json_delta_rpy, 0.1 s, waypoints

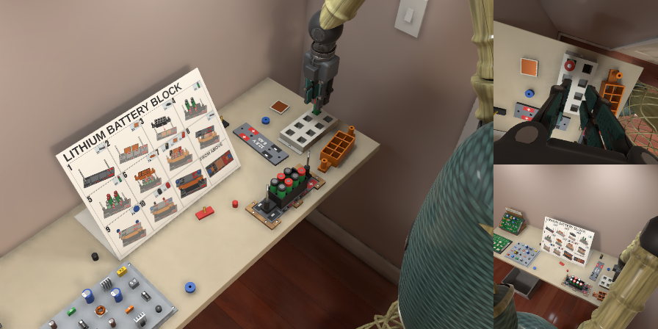R 541 -429 973, 0 0 -100, -94 34 1, 26. Camera 238 683 1964, 28 -60 -75, -91 -42 0

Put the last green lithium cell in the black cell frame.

{"arm": {"position": {"x": 4.6, "y": -23.5, "z": -4.8}, "rotation": {"roll": -0.4, "pitch": -0.2, "yaw": 0.4}}}
